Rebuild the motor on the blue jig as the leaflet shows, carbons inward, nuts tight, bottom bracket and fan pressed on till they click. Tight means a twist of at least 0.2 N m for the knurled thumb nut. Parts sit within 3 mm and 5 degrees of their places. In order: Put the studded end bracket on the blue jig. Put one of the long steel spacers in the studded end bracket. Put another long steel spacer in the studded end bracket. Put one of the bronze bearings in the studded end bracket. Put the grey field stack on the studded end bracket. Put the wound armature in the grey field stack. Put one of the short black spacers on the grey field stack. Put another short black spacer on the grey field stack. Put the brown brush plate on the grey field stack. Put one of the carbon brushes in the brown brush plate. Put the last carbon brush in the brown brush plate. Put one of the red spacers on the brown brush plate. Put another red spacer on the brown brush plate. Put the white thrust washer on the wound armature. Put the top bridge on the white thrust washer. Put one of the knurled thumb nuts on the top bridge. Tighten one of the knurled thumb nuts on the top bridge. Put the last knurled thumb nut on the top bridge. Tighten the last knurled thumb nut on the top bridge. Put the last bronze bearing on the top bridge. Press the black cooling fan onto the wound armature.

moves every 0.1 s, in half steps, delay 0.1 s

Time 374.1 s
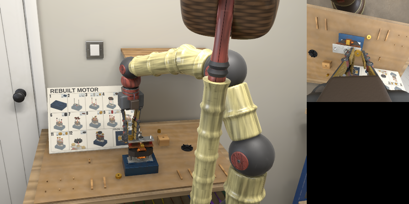C523 R490642510501600500409501459023e556549432

R500498497502550501500
R501498498502594501500
R501498498500616503500
R501498496499624502500
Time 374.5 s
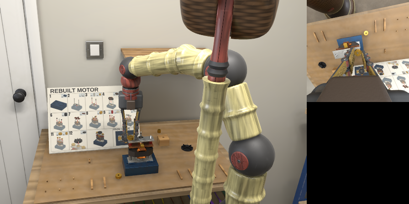C523 R490642510501600501401501513023e556549432

R500498500502624501500
R500498497500622500500
R501498498502622501500
R501498498500622503500
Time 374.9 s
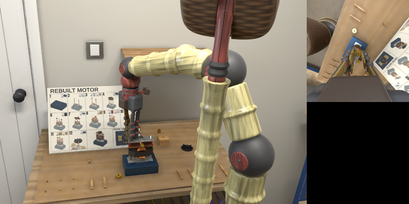C523 R490642510502600501439500579023e555549432

R501498498500624503500
R503498500502622501500
R500496497502622501500
R502496497502622501500
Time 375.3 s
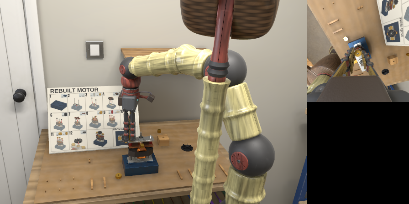C523 R490642510502600501534499594023e555549432

R502496497500622503500
R502496497500622503500
R502496497502620501500
R501496498502622501500
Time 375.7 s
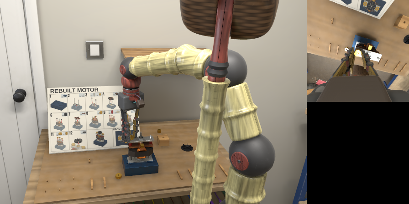C523 R490642510501600501590499543023e556549432

R502498497500622503500
R501498498500620503500
R502498497502620501500
R502498497502622501500
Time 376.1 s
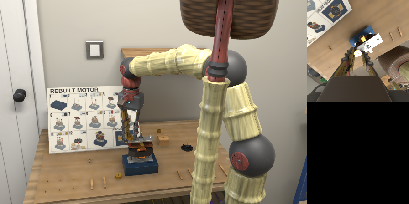C523 R490642510501600501590499457023e556549432

R501498496500622503500
R502496497499620502500
R502496497500620500500
R501498496502620501500
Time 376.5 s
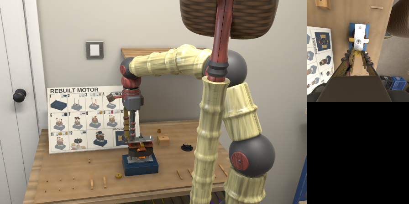C523 R490642510501600500512500401023e556549432

R502498497502620501500
R500498497500614503500
R500498497500572500500
R501498496500528500500
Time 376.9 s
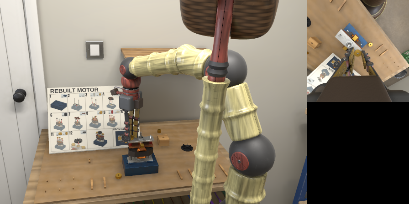C523 R490642510501600501445501417023e556549432

hold
hold
R502496497499500502510
R502496497499500502508
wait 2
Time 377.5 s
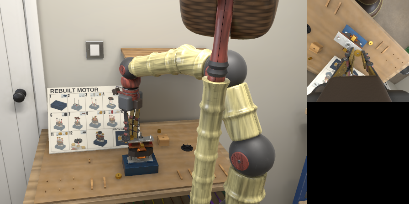C523 R490642510501600501440501420023e556549432

hold
hold
R503498500500492500500
R503498500500454500500
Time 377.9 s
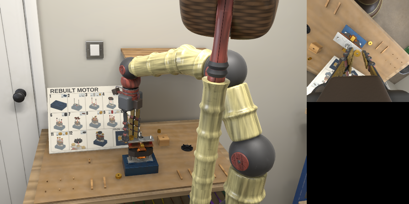C523 R490642510501600501441501419031e556549432

R503496500498414499500
R503496500498396499500
R503496500500392500500
R504496498499392502500
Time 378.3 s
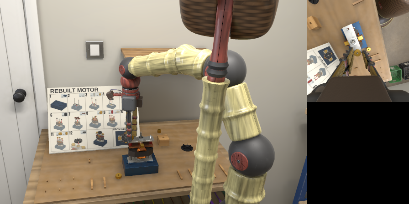C523 R490642510501600501499501400031e555549432

R506496499498392499500
R504496501498392499500
R503498500498392499500
R503496500500392500500
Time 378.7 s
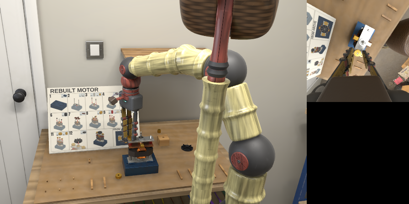C523 R490642510501600501578499438031e556549432

R503496500500392500500
R503496500498392499500
R503498500498398499500
R503502500499436502500
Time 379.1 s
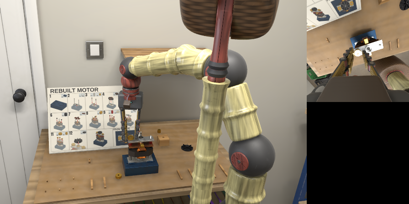C523 R490642510501600501600499503031e556549432

R504504498500476500500
R503502500500496500500
R503500500500500500484
R503498500
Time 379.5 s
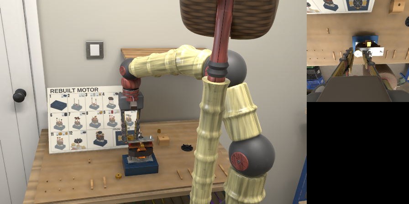C523 R490643510501600501597499523031e556549432

hold
hold
hold
hold
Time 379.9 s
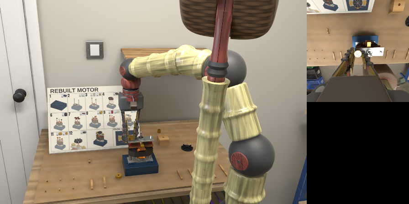C523 R490643510501600501597499523023e556549432

hold
hold
R503496500500504500500
R503496500500524500490
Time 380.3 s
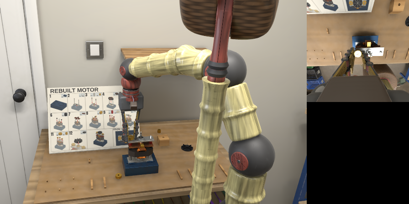C523 R490643510501600501597499522023e556549432

R503496500502548501500
R501498498502568501500
R503498500502580501500
R502496497500584500500
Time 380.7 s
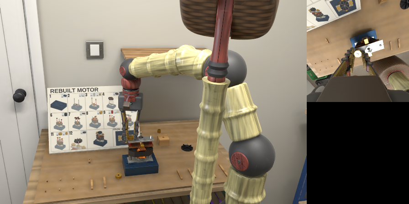C523 R490643510501600501599499485023e556549432

R502496497500586500500
R502496497502580501500
R503496500502574501500
R502496497502562501500
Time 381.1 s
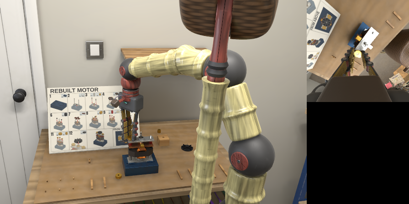C523 R490643510501600501569500427023e556549432

R504498498500552500500
R502496497499540502500
R504496498499530502500
R504496498500520500500
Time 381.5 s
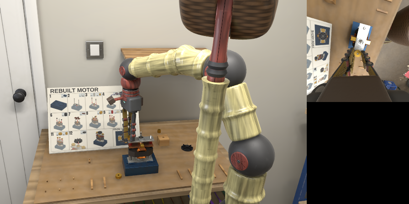C523 R490643510501600500546500411023e556549432

R502496497500512500500
R502496497500506500500
hold
R502496497500502500500
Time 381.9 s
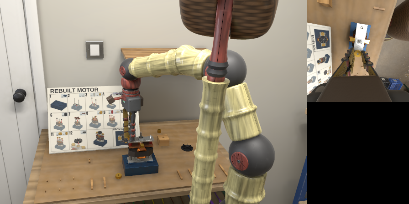C523 R490643510501600501539500408022e556549432

hold
hold
R502496497500508500500
R502496497500516500500
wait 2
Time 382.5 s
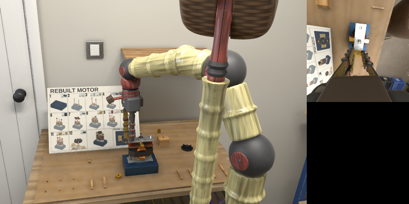C523 R490643510501600501534501406023e556549432

R504496498499502502500
hold
hold
R504496498500508500500
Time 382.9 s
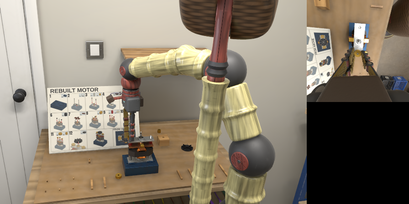C523 R490643510501600501532501405022e556549432

R502496497500514500500
R502496497500512500500
hold
hold
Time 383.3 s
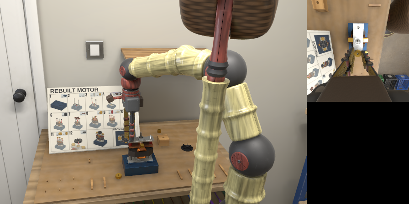C523 R490643510501600501526501403023e556549432

R505496496500500500510
R505496496500500500508
hold
hold
hold
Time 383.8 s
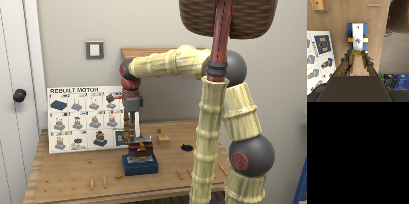C523 R490643510501600501526501403027e556549432

R502498501
hold
R502492501
R502488497500492500500
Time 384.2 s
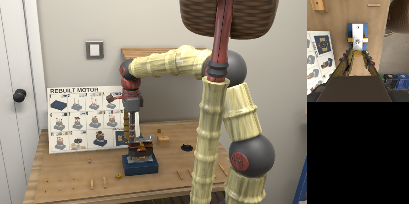C523 R490643510501600501526501403031e556549432

R504488498500452500500
R504494498498408499500
R503498500498386499500
R503498500498380499500
